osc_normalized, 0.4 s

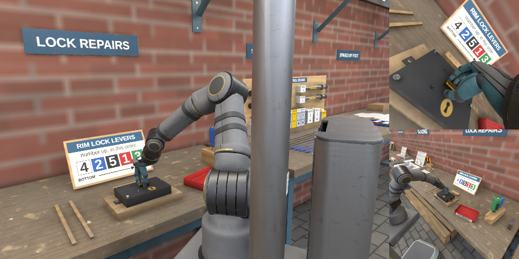R 488 -207 956, 0 0 -100, 90 -43 0, 24, tips 13 22 104, 20 59 105, 5 59 105. Base. Camera -140 523 1352, 47 -86 -20, -88 -47 -3

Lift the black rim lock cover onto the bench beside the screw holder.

[0.000, 0.000, 0.000, 0.000, 0.000, 0.000, 0.65, -0.004, 0.020, 0.006, 0.000, -0.037, 0.007, 0.000, -0.036, 0.006, 0.000, 0.000, 0.000]
